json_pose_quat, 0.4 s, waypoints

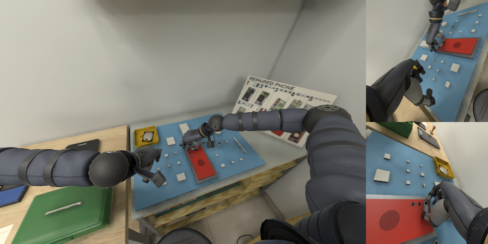R 487 -143 911, -3 3 -100, 44 90 2, 3, tips 18 33 107, 18 59 108, 7 44 66, -10 42 59, -22 40 53. L 369 33 1014, 0 0 -100, -86 51 0, 28, tips 16 -17 107, 16 -77 107, 6 -43 74, -10 -40 66, -21 -39 60. Base. Camera 130 -20 1457, 71 -18 -68, -24 -97 0
{"right": {"position": [0.487, -0.143, 0.911], "rotation": [0.017, -0.223, -0.975, -0.014], "gripper": 0.003, "thumb": [0.018, 0.033, 0.107], "index": [0.018, 0.059, 0.108], "middle": [0.007, 0.044, 0.066], "ring": [-0.010, 0.042, 0.059], "little": [-0.022, 0.040, 0.053]}, "left": {"position": [0.369, 0.033, 1.014], "rotation": [0.002, 0.493, -0.870, 0.001], "gripper": 0.028, "thumb": [0.016, -0.017, 0.107], "index": [0.016, -0.077, 0.107], "middle": [0.006, -0.043, 0.074], "ring": [-0.010, -0.040, 0.066], "little": [-0.021, -0.039, 0.060]}, "base": [0.000, 0.000, 0.000]}

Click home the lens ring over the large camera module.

{"right": {"position": [0.487, -0.144, 0.910], "rotation": [0.017, -0.223, -0.974, -0.013], "gripper": 0.007, "thumb": [0.018, 0.031, 0.106], "index": [0.017, 0.063, 0.108], "middle": [0.007, 0.044, 0.070], "ring": [-0.010, 0.042, 0.061], "little": [-0.022, 0.039, 0.055]}, "left": {"thumb": [0.016, -0.017, 0.106], "index": [0.016, -0.076, 0.107], "middle": [0.006, -0.044, 0.074], "ring": [-0.010, -0.041, 0.065]}}
